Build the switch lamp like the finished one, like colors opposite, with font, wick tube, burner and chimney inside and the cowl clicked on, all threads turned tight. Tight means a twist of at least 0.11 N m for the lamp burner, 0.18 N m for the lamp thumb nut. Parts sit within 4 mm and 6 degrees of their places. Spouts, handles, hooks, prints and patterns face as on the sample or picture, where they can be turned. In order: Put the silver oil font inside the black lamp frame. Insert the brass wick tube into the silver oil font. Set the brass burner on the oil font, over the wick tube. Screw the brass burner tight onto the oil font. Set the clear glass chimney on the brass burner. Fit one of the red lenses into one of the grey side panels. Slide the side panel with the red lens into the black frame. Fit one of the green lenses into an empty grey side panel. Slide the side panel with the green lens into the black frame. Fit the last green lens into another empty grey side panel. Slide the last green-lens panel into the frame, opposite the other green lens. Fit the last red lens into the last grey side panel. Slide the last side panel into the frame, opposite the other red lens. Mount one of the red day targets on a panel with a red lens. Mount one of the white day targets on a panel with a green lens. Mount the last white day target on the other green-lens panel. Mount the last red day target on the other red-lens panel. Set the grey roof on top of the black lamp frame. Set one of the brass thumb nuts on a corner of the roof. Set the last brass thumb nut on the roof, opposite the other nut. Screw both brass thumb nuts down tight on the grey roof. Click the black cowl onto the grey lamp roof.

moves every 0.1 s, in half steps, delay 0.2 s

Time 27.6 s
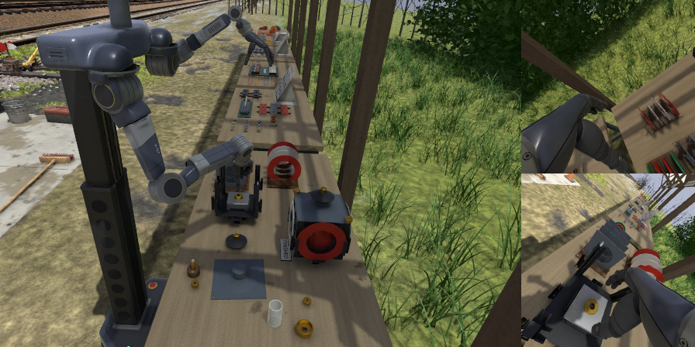C529 R488671540502600499501501600073t515502625i523590626m506591625r490540566l479539560e438634459 L504579655500600500400500503096t515512623i521394624m504394625r487393622l472396602e413569655

R470438421500486502500t500510500i500489500m500488500e485496464
R464466405500484502500t500509500i500494500m500493500e459508465
R458492397500482502500t500509500i500494500m500495500e439516473
R458508393500482502500t500503499i500496499m500497499e428518481
R458516393500484502500t501516496i499489498m500489497r500500498l500500498e428516489
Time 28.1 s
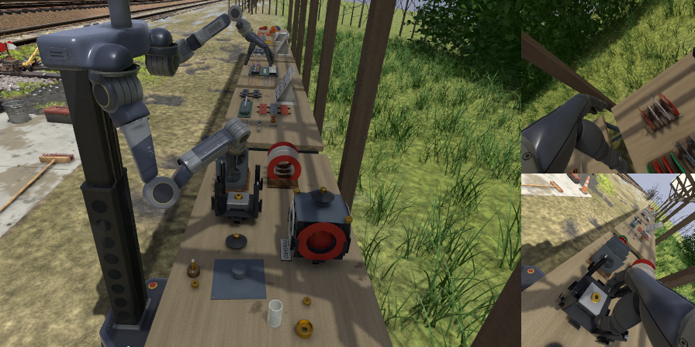C529 R481654522501600499488501599042t515517625i523574626m506574626r490540566l479539560e435633452 L504578654500600500400500503096t515512623i521394624m504394625r487393622l472396602e413569655

R458520395500484502500t500502500i500498500m500498500r500499500l500499500e432514493
R458520395500482502500t501515497i500493499m500494499r500500499l500500499e442502475
R460518395500482502500t499495502i501505501m500504502r500500501l500500501e449484447
R460520393498484500500m500503501e451470427
R458522391498484502500e452456417
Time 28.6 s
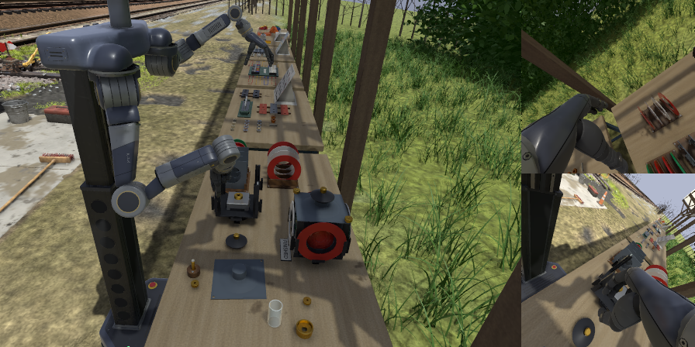C529 R470658494501600500473500596021t516530623i523566625m506567624r490540565l478539559e416636448 L504579655500600500400500503096t515512623i521394624m504394625r487393622l472396602e413569655

R458524393500484502500t500496500e454444413
R460536401500484502500e456436415
R464550409500486502500e461436427
R470568421500488500500e471458461
R477586440500490500500e480488492
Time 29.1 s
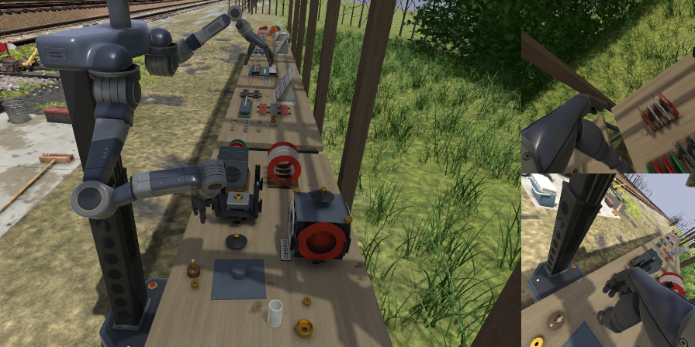C529 R460665466500600500459501591033t515523624i524571625m506571625r490540566l478539559e403624426 L504578654500600500400500503096t515512623i521394624m504394625r487393622l472396602e413569655

R485596462500494500500
R490594480500496500500
R494578492
R496556498
R498528500
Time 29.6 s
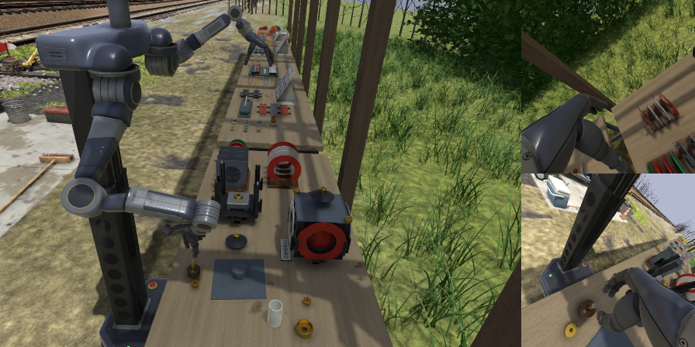C529 R455689454500600500453500588033t515522624i524571625m506571625r490540566l478539559e398621423 L504578654500600500400500503096t515512623i521394624m504394625r487393622l472396602e413569655

hold
hold
hold
R500508500500498500500t500504500i500495500m500495500
R500518500t500505500
R500524500t500505500i500494500m500495500
